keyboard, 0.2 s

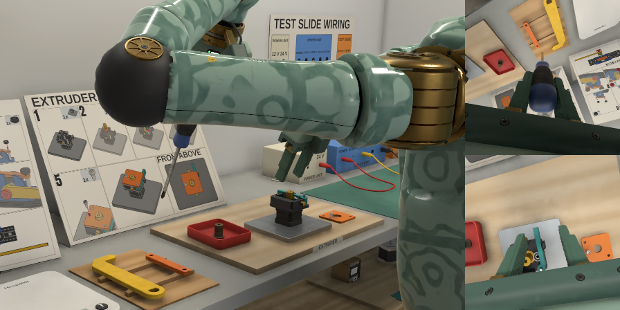R 131 333 1332, -28 92 28, 70 -1 72, 46. L -57 159 1001, -28 92 26, -95 -24 -19, 29. Base. Camera 450, 1 22 98, 100 -4 0

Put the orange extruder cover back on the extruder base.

R> d28 r5 w9 k1 q1 z32 L> x29
